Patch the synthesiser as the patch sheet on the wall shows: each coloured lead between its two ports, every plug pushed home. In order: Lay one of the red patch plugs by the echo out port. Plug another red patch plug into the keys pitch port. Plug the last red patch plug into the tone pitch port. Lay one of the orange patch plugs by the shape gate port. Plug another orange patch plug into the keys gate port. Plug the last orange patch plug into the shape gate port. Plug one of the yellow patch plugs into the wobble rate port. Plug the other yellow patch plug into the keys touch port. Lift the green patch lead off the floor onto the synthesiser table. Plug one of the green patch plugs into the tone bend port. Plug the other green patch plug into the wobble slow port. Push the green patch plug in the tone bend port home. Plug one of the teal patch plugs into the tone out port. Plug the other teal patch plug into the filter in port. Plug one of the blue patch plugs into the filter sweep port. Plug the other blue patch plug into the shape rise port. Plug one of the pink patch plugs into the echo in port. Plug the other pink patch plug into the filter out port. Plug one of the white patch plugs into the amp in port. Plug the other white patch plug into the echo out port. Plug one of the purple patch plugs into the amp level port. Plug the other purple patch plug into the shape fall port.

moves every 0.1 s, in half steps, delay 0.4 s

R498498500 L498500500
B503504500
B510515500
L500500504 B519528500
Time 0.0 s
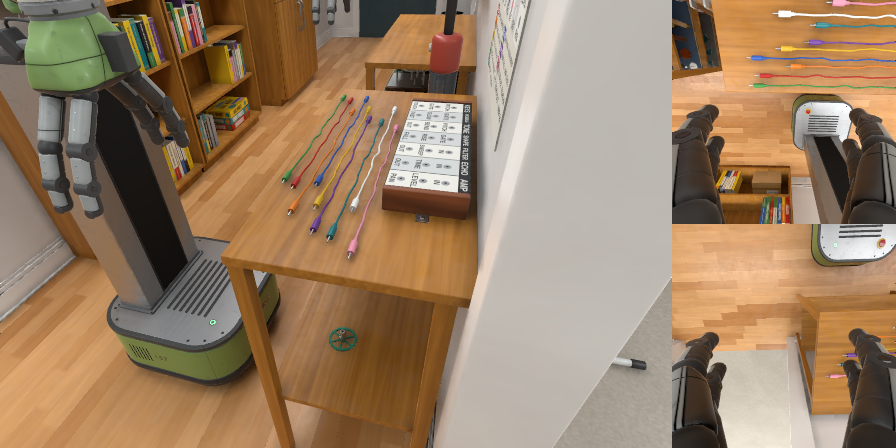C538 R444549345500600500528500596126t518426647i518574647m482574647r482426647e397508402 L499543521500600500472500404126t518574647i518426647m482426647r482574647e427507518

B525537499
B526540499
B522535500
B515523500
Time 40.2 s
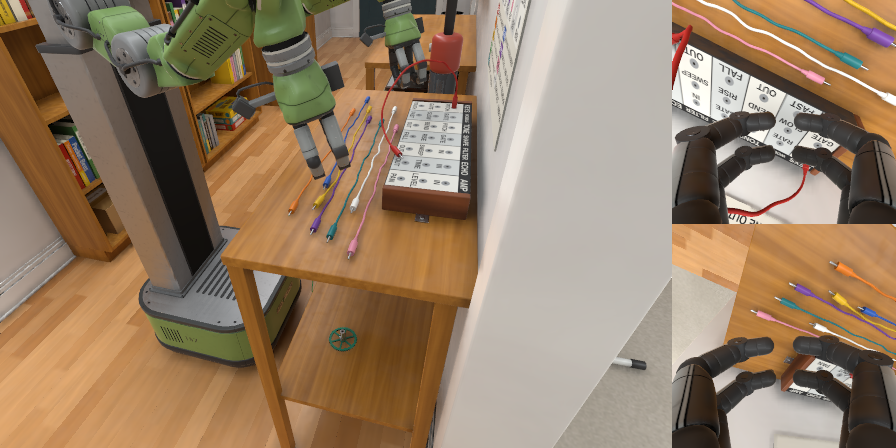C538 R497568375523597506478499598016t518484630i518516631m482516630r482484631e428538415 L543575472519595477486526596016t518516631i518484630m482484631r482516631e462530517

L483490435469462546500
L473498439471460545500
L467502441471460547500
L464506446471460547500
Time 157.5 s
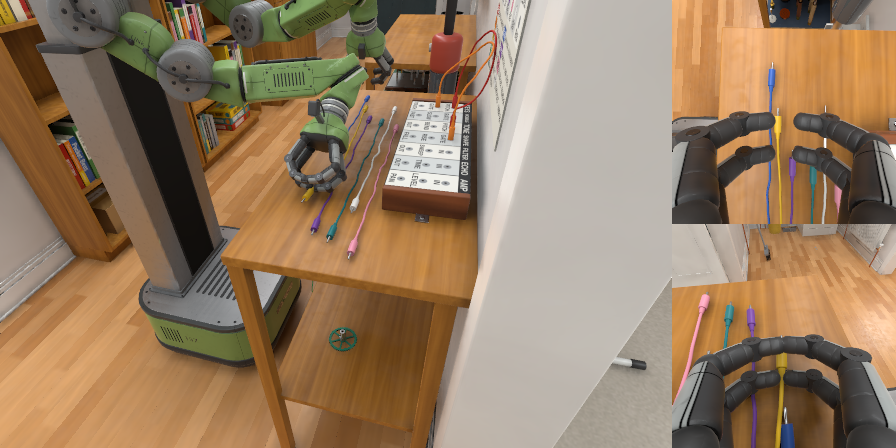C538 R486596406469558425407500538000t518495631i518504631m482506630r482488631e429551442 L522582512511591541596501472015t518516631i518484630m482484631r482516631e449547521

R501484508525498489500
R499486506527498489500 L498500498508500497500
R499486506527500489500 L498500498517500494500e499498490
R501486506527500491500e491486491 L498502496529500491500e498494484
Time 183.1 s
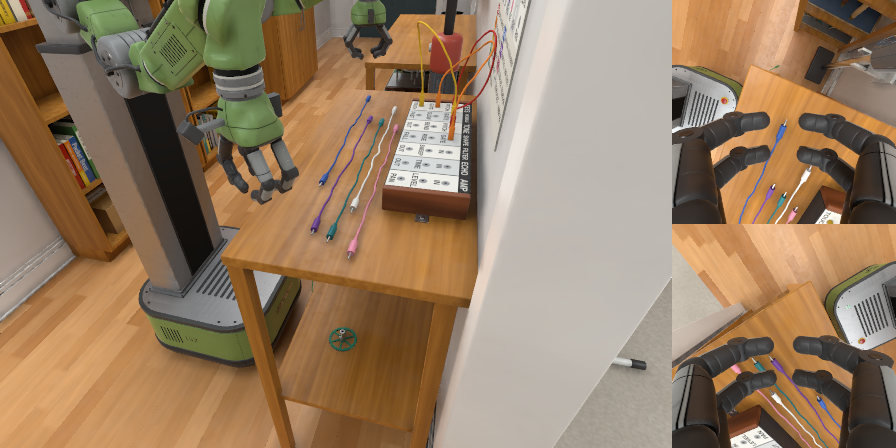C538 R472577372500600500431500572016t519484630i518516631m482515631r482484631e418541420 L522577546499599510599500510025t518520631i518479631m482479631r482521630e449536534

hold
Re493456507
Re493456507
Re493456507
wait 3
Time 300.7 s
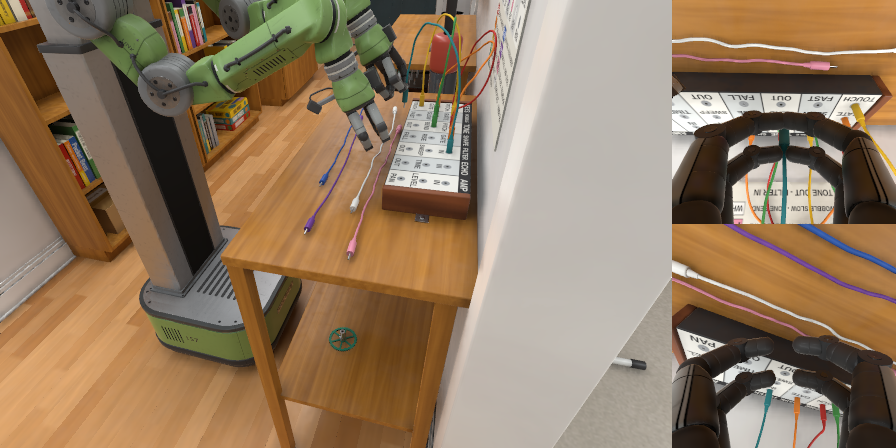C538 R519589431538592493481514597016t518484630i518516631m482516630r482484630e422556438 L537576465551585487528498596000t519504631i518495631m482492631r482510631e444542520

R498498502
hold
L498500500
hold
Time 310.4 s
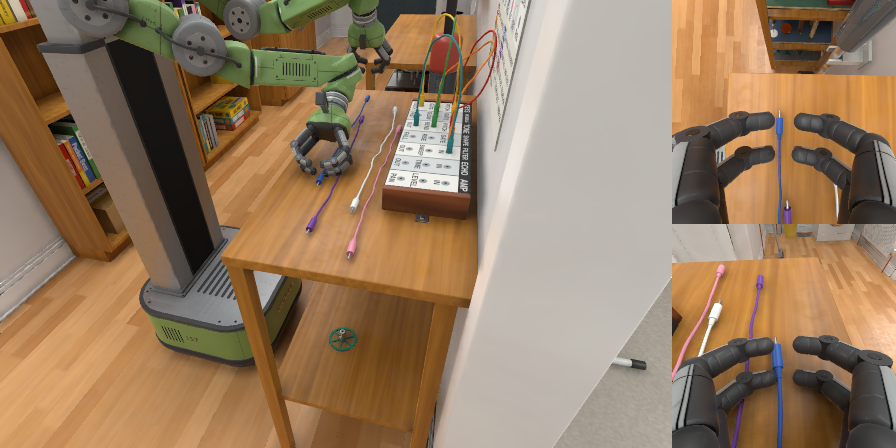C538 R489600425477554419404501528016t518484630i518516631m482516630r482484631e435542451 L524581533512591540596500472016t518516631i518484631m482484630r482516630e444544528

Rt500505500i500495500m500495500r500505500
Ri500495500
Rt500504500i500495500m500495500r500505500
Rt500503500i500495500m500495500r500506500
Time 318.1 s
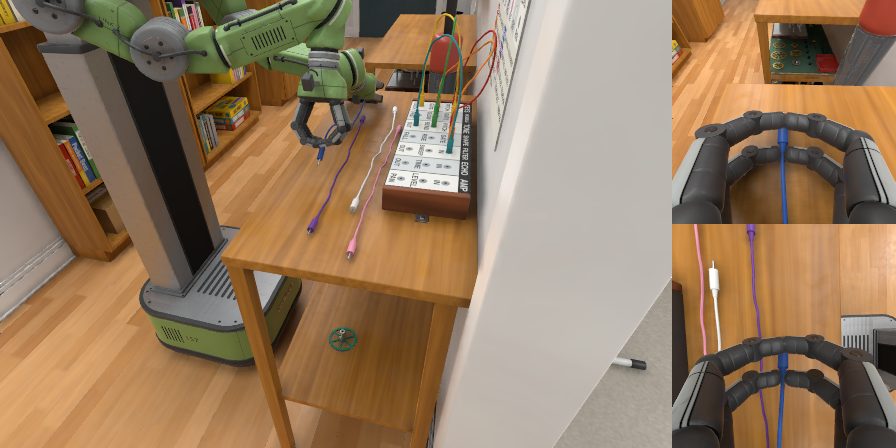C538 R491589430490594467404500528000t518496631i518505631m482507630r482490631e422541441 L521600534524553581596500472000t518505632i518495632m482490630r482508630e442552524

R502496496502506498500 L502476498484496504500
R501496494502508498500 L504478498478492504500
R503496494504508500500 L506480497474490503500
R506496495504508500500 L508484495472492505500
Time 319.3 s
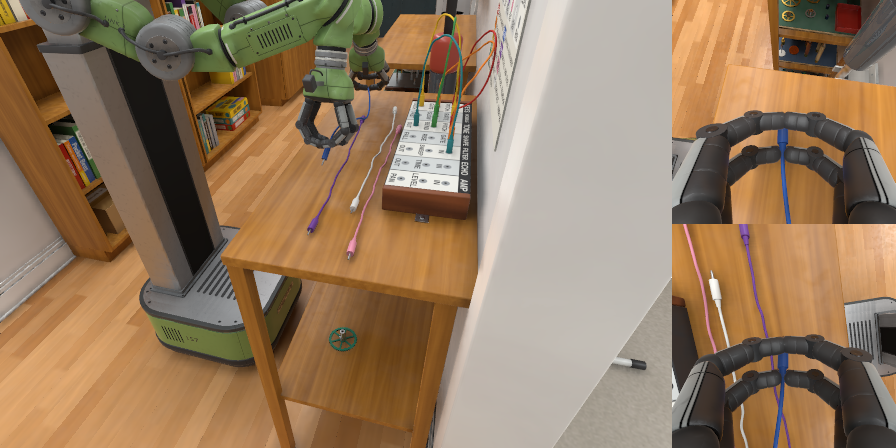C538 R494587427488596474409500541000t518496631i518505631m482507630r482490631e425540440 L524591532511583554599498484000t519505631i518496631m482490630r482508630e445547526

R506494495504512496500 L503484492472488503500
R506492497507518493500 L503484488474482501500
R508488501511522491500e503492494 L504484481477476496500e508490503
R508486501513528487500e499494492 L504484477479472496500e508486503
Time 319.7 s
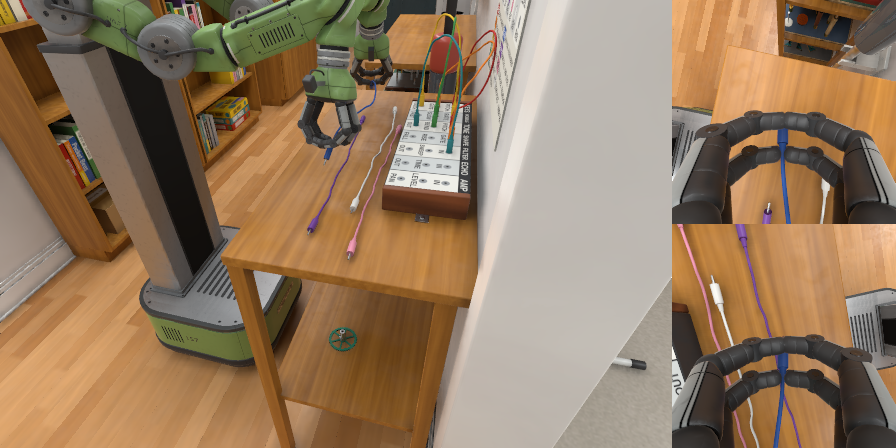C538 R495587426488596476411500546000t518496631i518505631m482507630r482490631e427540439 L525588530504593537600498492000t519505631i518496631m482490630r482508630e449543527

R508486503512530485500 L503484475479470494500
R510486503512532485500 L501484474479468494500
R513484505514532484500 L501486472479468494500
R511484505514532484500 L503484474479468494500
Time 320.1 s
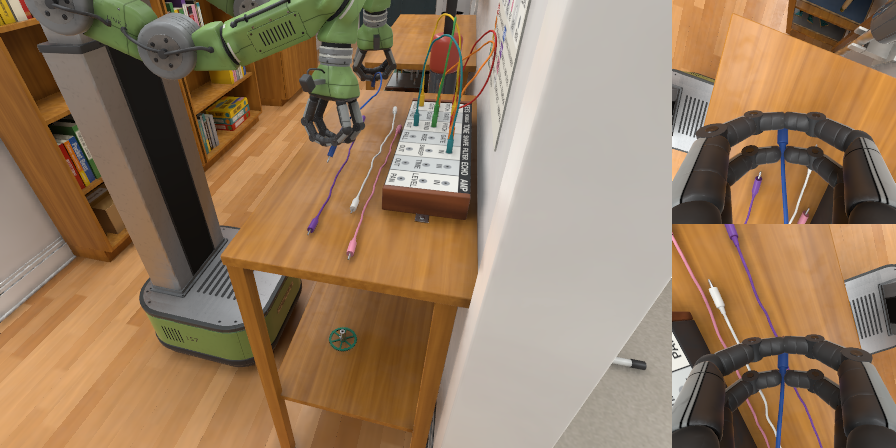C538 R497585426490598484419502558000t518496631i518505631m482507630r482490631e428539438 L526585526501598519600497507000t519505631i518496631m482490630r482508630e451540528

R511484505515532486500 L503484474479468494500
R513484505514532484500 L501486474479468494500
R513486507512530485500 L503486472479470494500
R515488506510528485500 L505488471479472492500
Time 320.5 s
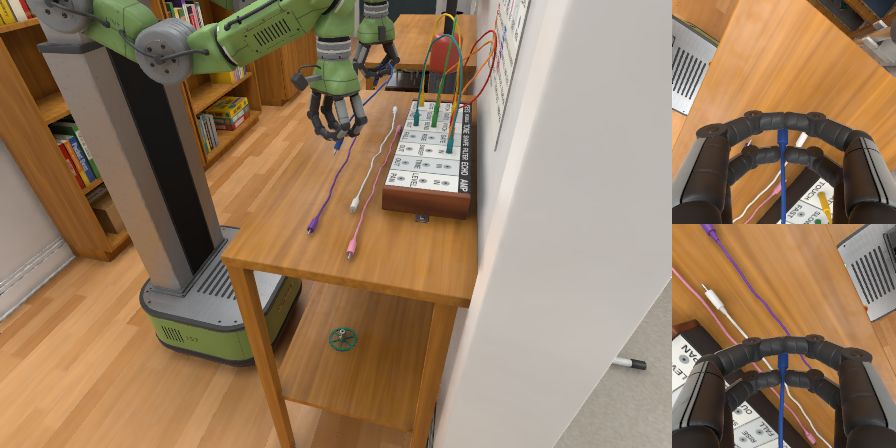C538 R500582428500600495436503576000t518496631i518505631m482507630r482490631e427541436 L527582520502600504595496531000t519505631i518496631m482490630r482508630e451537529

R517490508506528485500 L507490471481472488500
R521492508504526485500 L509494473480474486500
R523494508502522486500 L509496473480476484500
R523494510500522484500 L509498471480478482500
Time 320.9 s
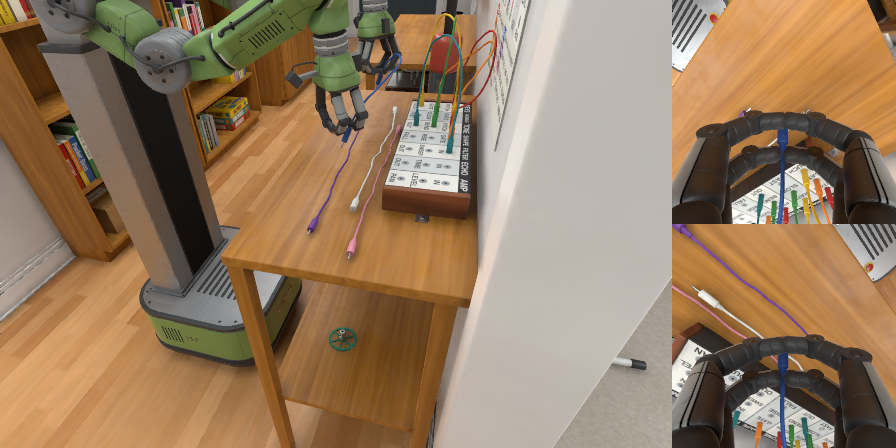C538 R504579429511599504456502590000t518496631i518505631m482507630r482490631e426545435 L528579513507599490585499552000t519505631i518496631m482490630r482508630e449535530

R523494510500522484500 L509498471482478482500
R523496510500522486500 L509498471482478484500
R523496510500522486500 L511498471480478484500
R523494510500522486500 L513496470480478482500
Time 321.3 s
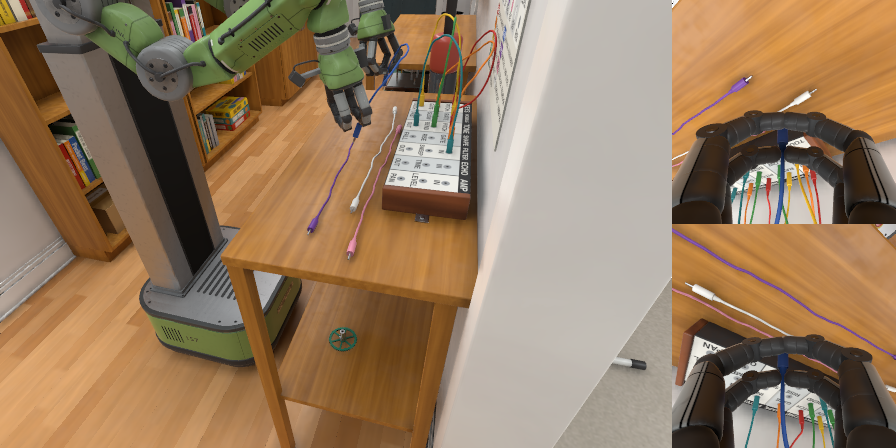C538 R509578431522597503473503596000t518496631i518505631m482507630r482490631e426548435 L531578507521595478573499568000t519505631i518496631m482490630r482508630e445538531

R525494509500522484500 L511496471480478482500
R525494509500524484500 L511496471480476482500
R523496510500524486500 L511498471482476482500
R523494508498522486500 L513498470482478482500
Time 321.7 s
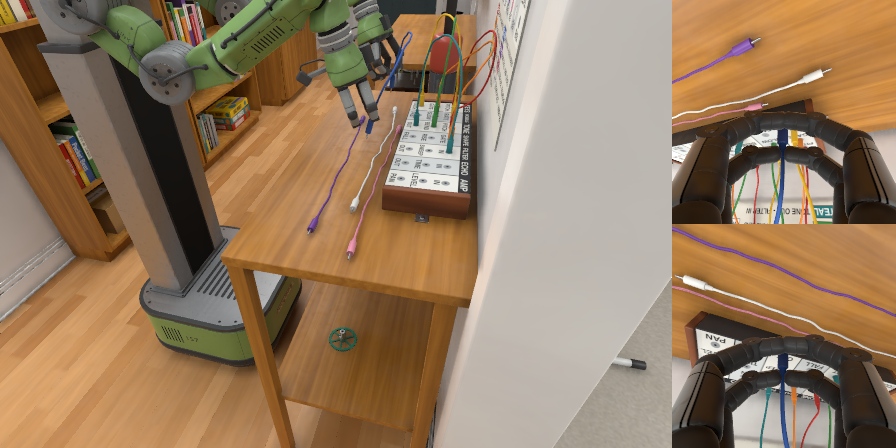C538 R515577433532595499490504599000t518496631i518505631m482507630r482490631e425551437 L534578500536588470561502579000t519505631i518496631m482490630r482508630e438541531

R525494507498522484500 L513496470480478484500r500473478
R527496509500522484500 L511496471480478484500
R531498507501518488500 L509496475484480484500
R536500500501514490500 L508496479487484487500
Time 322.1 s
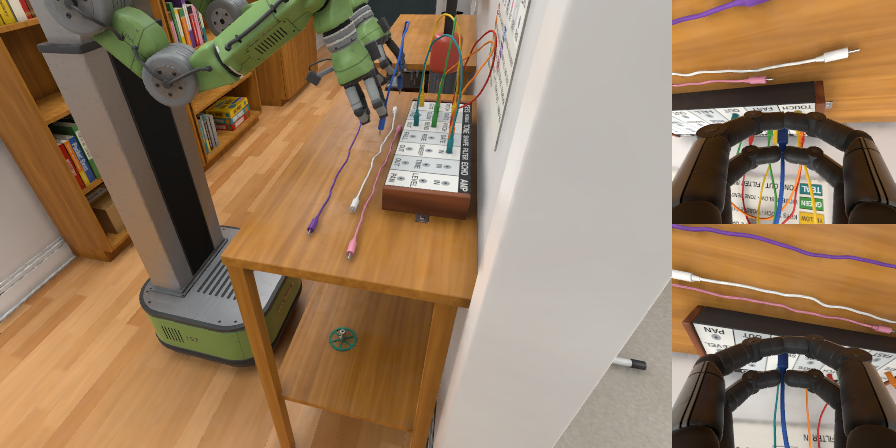C538 R521576435541591492509504600000t518496631i518505631m482507630r482490631e425552438 L537577493553578466547506588000t519505631i518496631m482490630r482508630e432545532

R546502493499510492500 L504498485491490491500
R553506488500506496500 L501498494495496494500
R553510486
R545514485
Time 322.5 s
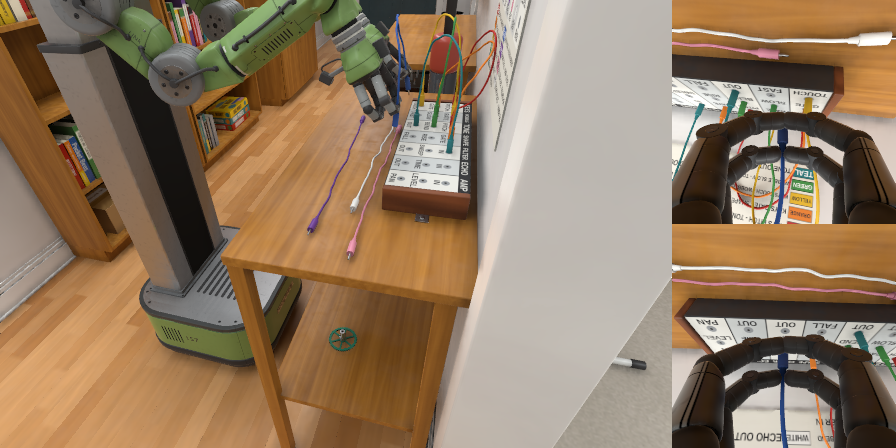C538 R528575436548586485524503597000t518496631i518505631m482507630r482490631e427553440 L541576487566567466534514593000t519505631i518496631m482490630r482508630e428547533

R533514488500500498500
R519512492
R508510497
R502504498
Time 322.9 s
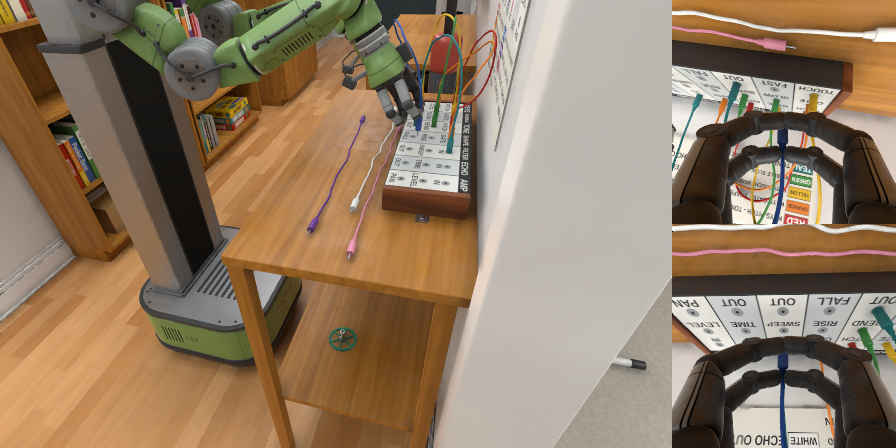C538 R540577433550585483528503596000t518496631i518505631m482507630r482490631e435550440 L541576486569564466531516594000t519505631i518496631m482490630r482508630e426548533

hold
hold
hold
hold
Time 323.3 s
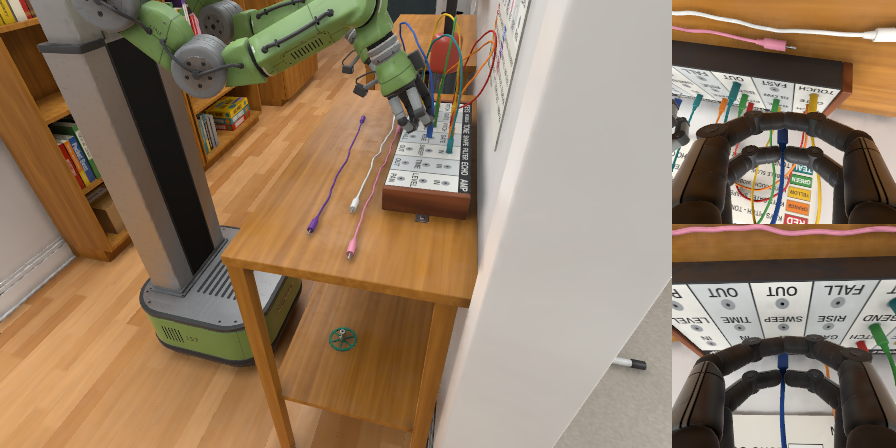C538 R544580432550585483528502596000t518496631i518505631m482507630r482490631e438549440 L541576486569564466531516594000t519505631i518496631m482490630r482508630e426548533

R498506502500500496500
R500514502497498494500
R500516500
R498510500500500498500
R498508498
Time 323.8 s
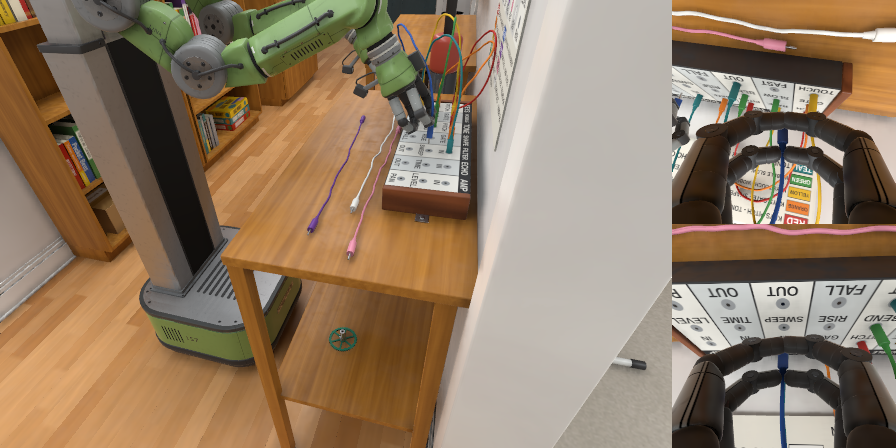C538 R544580432550585483528502596000t518496631i518505631m482507630r482490631e438549440 L541576486569564466531516594000t519505631i518496631m482490630r482508630e426548533

R498508498
R498508500
R498510500
R498510500
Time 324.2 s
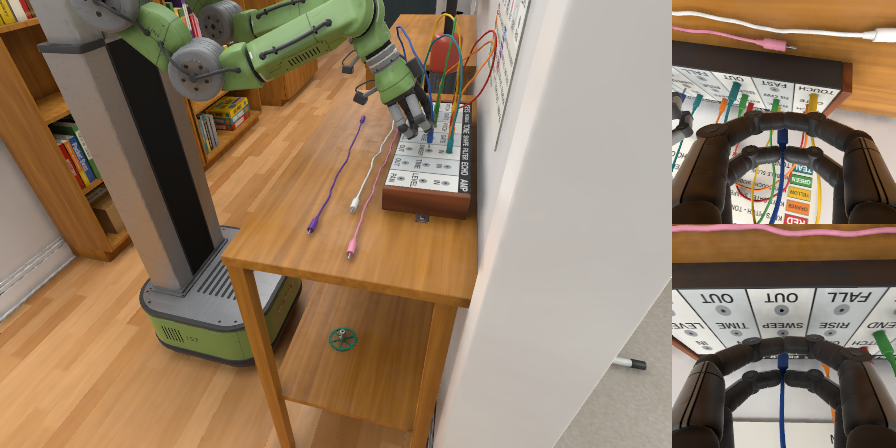C538 R544583432552583483527503596000t518496631i518505631m482507630r482490631e437550440 L541576486569564466531516594000t519505631i518496631m482490630r482508630e426548533

R496510500
R496510500
hold
hold
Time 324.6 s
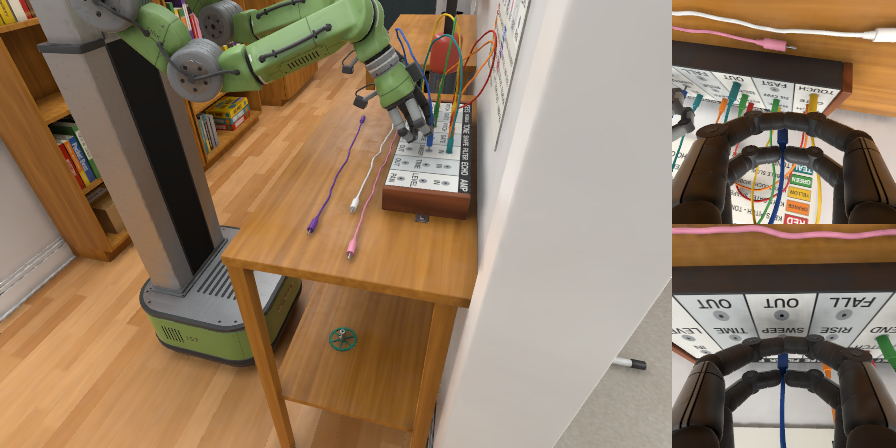C538 R544585432553583483527503596000t518496631i518505631m482507630r482489631e436551440 L541576486569564466531516594000t519505631i518496631m482490630r482508630e426548533

hold
R498510500
R498518500
R498524500
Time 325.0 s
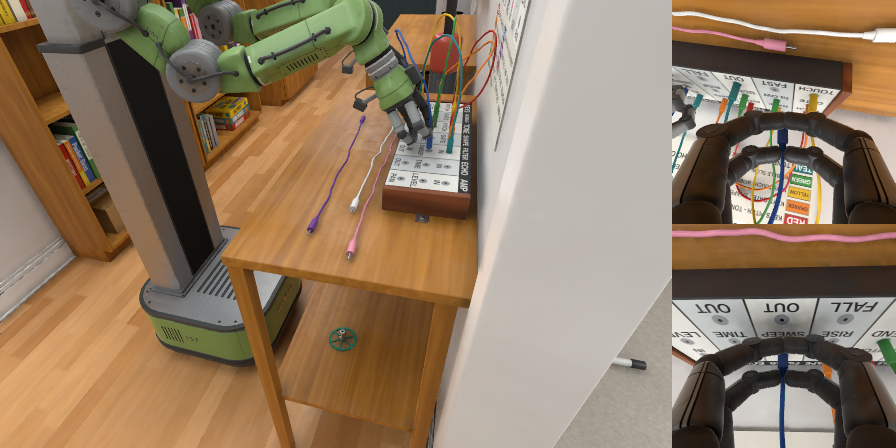C538 R544586432553583483528503596000t518496631i518505631m482507630r482489631e436551440 L541576486569564466531516594000t519505631i518496631m482490630r482508630e426548533

R496530500r500528478
R494534501m500474479
R494530501
R492530501
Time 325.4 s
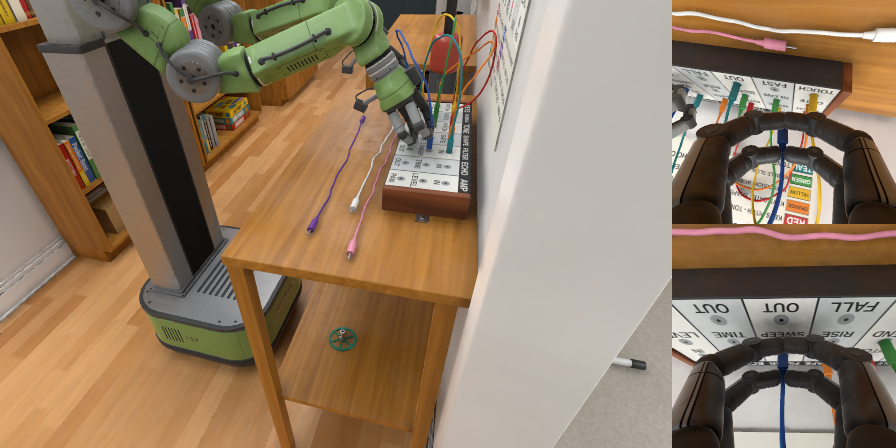C538 R544587432554583482528503596000t518496631i518505631m482508630r482489630e436551440 L541575486569564466531516594000t519505631i518496631m482490630r482508630e426548533

R490528501
R492520501
R494512501
R496506500
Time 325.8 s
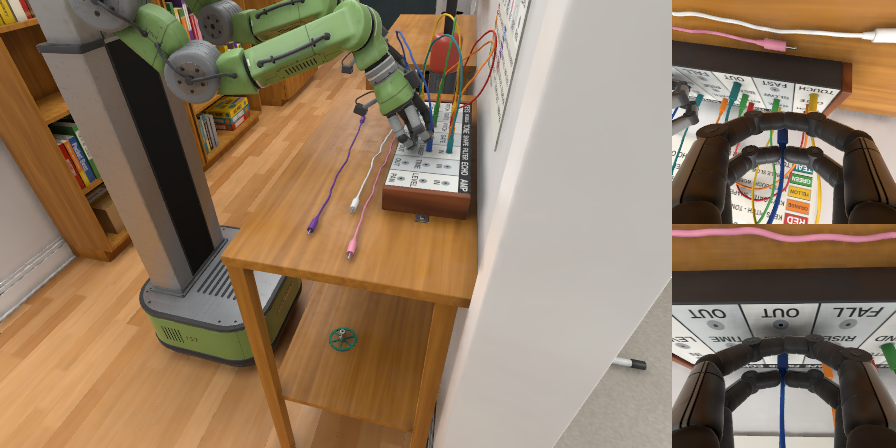C538 R544588432555582482528502596000t518496631i518505631m482508629r482489630e435552440 L541575486569564466531516594000t519505631i518496631m482490630r482508630e427548533

R496502500
R496500500m500474479
hold
hold
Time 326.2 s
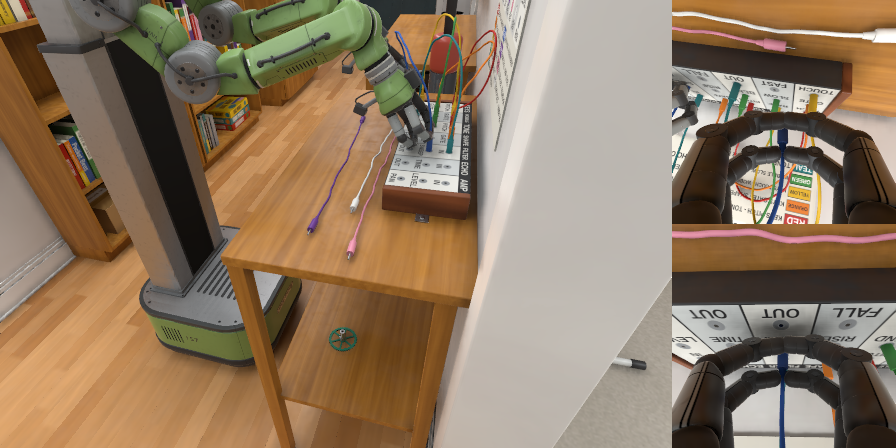C538 R544588432554582482528502596000t518496631i518505631m482507629r482489630e435552440 L541576486569564466531516594000t519505631i518496631m482490630r482508630e427548533

Rt500516486i500474477m500476481r500526480
R498502500t500506493i500487489m500488491r500515490
Rt500493499i500504497m500503499r500500498
Rt501489501i500511500m500509501r500495500
Rm500510501r500493500
R498498500t500494501r500493501
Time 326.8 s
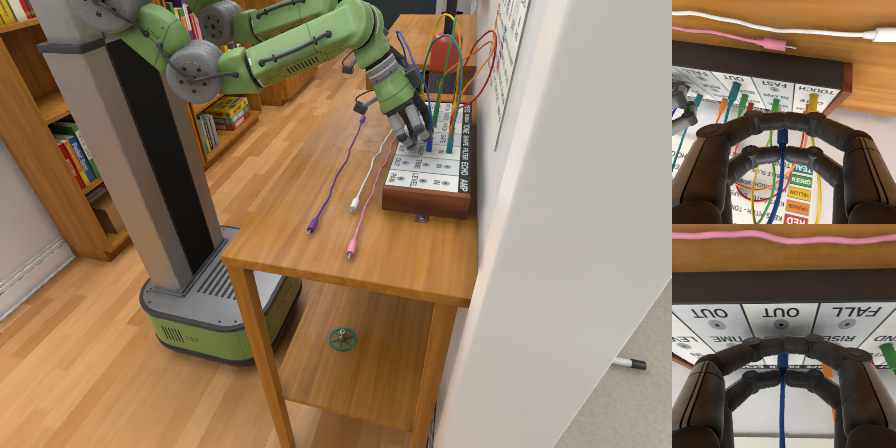C538 R544588432553583483528503596000t518496631i518505631m482507630r482489631e436551440 L541576486569564466531516594000t519505631i518496631m482490630r482508630e426548533

Rt500498500m500503501r500497501
Ri500502500r500500501
R496494500m500499500r500501500
R490488501
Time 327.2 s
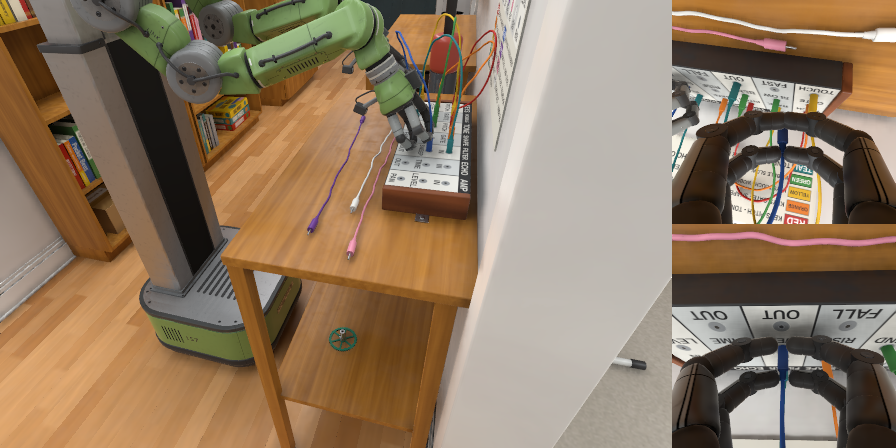C538 R544588432553583483527502596010t519486631i518512630m482514630r482486630e436551440 L541576486569564466531516594000t519505631i518496631m482490630r482508630e426548533

R480480504 L491500493502500502500
R467472510 L478498480505498506500
R451472511500498500500 L468496463509498507500
R437474509498496502500 L466496447511500511500
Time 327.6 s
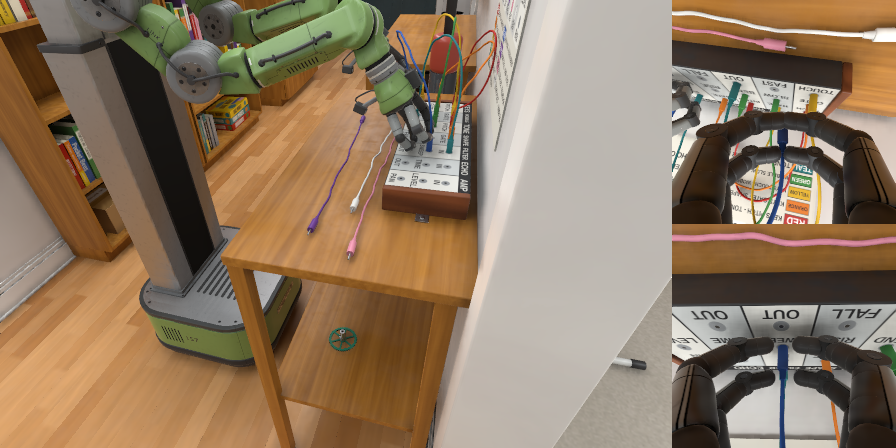C538 R544588432553583483528502596016t519484631i518516631m482517631r482483631e435551440 L541576486569564466531516594000t519505631i518496631m482490630r482508630e426548533

R431484495497488506500 L469496439514500515500
R435500473493476513500 L475494432516500514500
R444516448490466519500 L478496430516500514500
R454526427486456524500 L480498430514500515500m500527479
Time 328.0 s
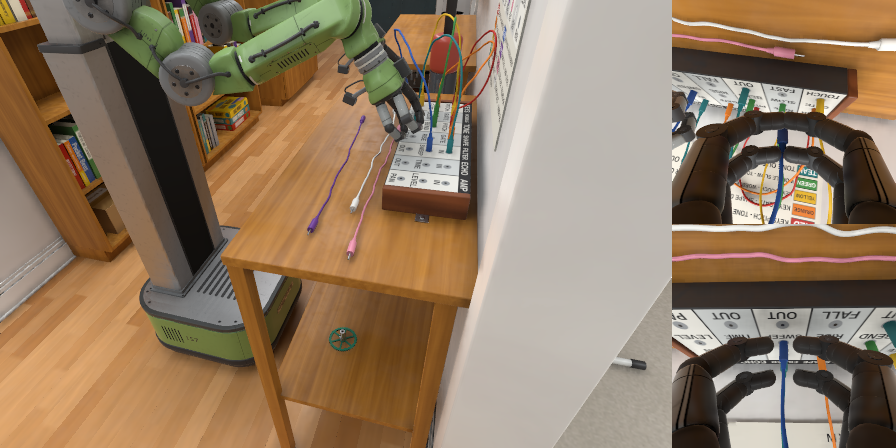C538 R537583434553583483527503596016t519484631i518516631m482516631r482484631e430553440 L538576482567567469530514594000t519505631i518496631m482490630r482508630e426547533

R461532416487450526500 L488496429514500515500
R462534414487450526500 L501496432513500513500
R468530423486454524500 L517496438511500511500
R473524439488462519500 L535500448507500509500r500473477
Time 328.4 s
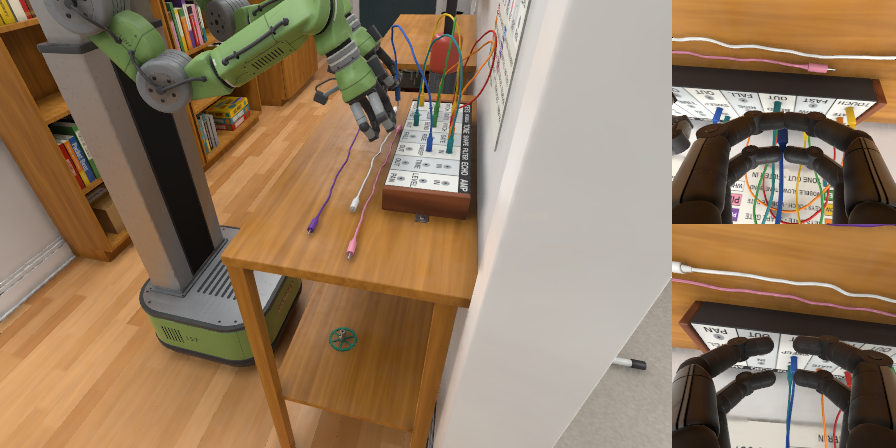C538 R523582428548587487511509599016t519484631i518516631m482516631r482484631e421555438 L532575468560577477529506596000t519505631i518496631m482490630r482508630e434544528

R482514460491476513500 L546504463503500506500
R492506483497490506500 L552508476
R498500498 L549510487500500500500
L543512491
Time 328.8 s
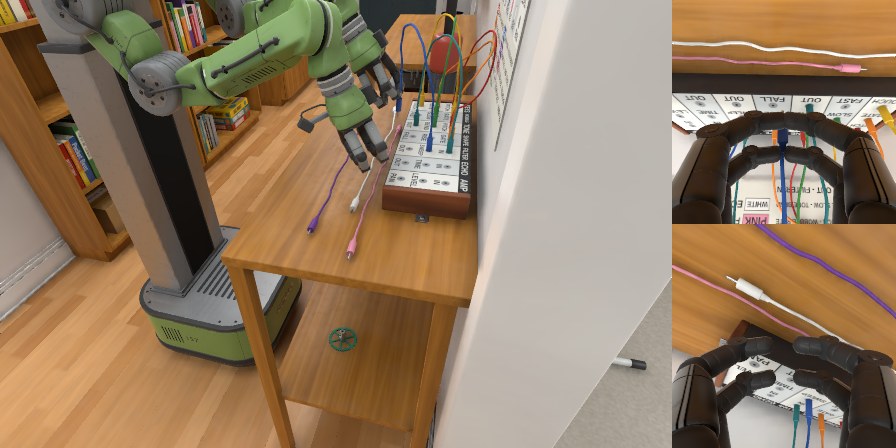C538 R515590411535593494472517595016t519484631i518516631m482516631r482484631e422554433 L532575454553584486528499596000t519505631i518496631m482490630r482508631e445540515

L532514495
L518514496
L508510499
L502504502
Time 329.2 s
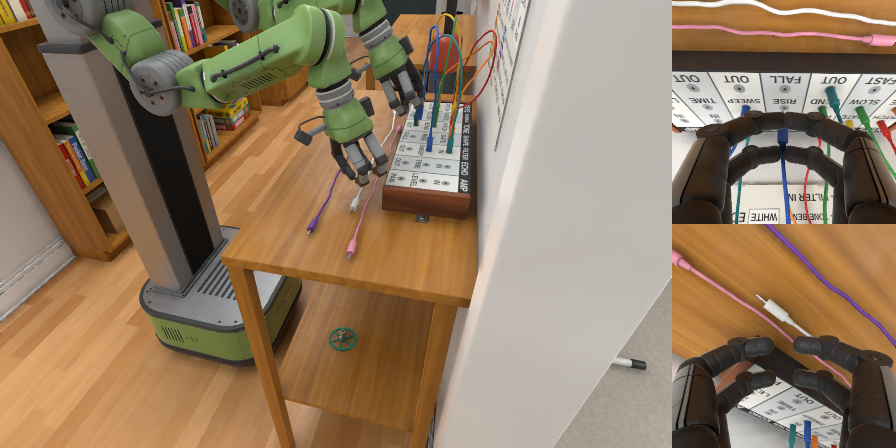C538 R513592405530595495461518590016t519484631i518516631m482516631r482484631e423553431 L543577447550586488527498596000t519505631i518496631m482490630r482508631e455536507

hold
hold
hold
hold
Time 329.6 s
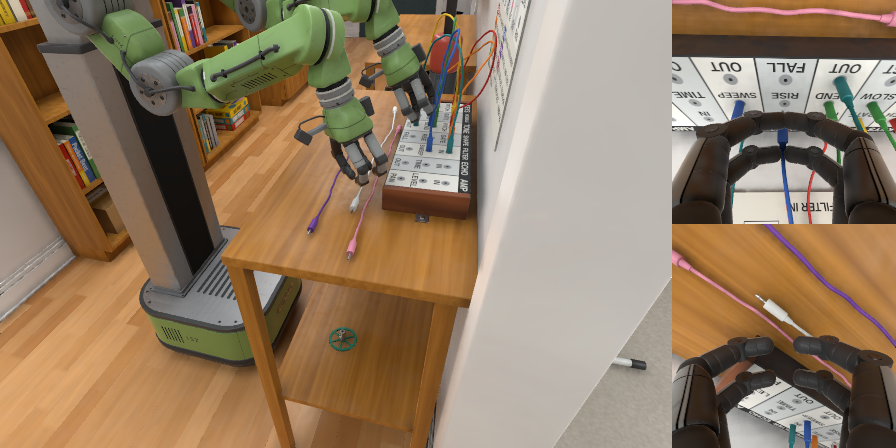C538 R513592405530595494461518590016t519484631i518516631m482516631r482484631e423553431 L548580445550586488527498596000t519505631i518496631m482490630r482508631e459535505

hold
hold
L500502502499500494500
L500506504499502490500
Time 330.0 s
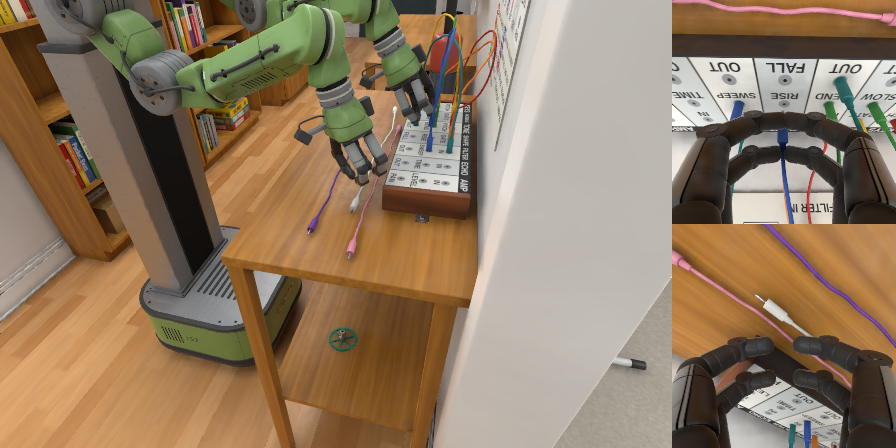C538 R513592405530595494461518590016t519484631i518516631m482516631r482484631e423553431 L548580445550585487528498596000t519505631i518496631m482490630r482508631e459535505

L500506504497502490500
L500506504497500490500
L498508502
L498510500
